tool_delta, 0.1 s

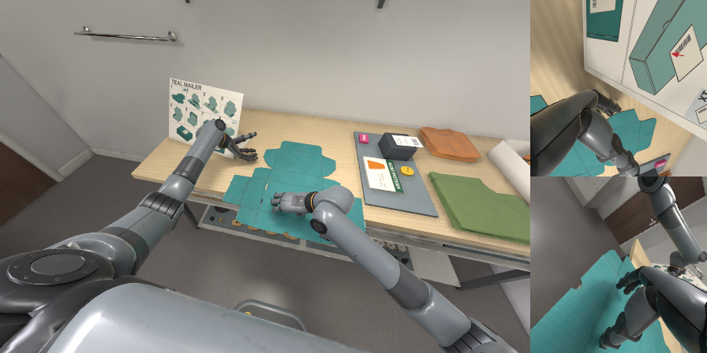R 86 574 329, 2 94 35, -97 -7 24, 83, tips 17 -3 124, 28 97 125, 6 96 125, -17 97 121. L -53 525 651, 94 5 35, 5 -100 0, 92, tips 17 8 123, 28 -98 126, 6 -102 125, -18 -102 121. Base. Camera 1409, 0 76 65, 100 0 0

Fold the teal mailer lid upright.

R508497519500500501501t500500500i500500500m500499500r500500500 L500500500500500500500t500500500i501496498m500500500r500500500 B500500500
